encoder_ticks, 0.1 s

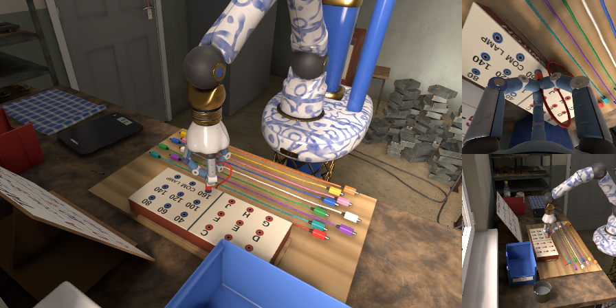R joints -1 32 -8 95 7 54 -114, 548 -37 90, 0 2 -100, -25 97 2, 1, tips 0 -7 131, 9 3 133, -8 3 133. Torso joints 575. Base. Camera 968 263 521, -71 -41 -58, -52 85 3
2032,2410,1953,3124,2122,2665,747,1,0,-7,131,9,3,133,-8,3,133,575,0,0,2048

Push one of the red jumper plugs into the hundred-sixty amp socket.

2029,2415,1949,3126,2115,2655,751,0,0,-2,128,-3,-1,125,4,-2,125,575,0,0,2048
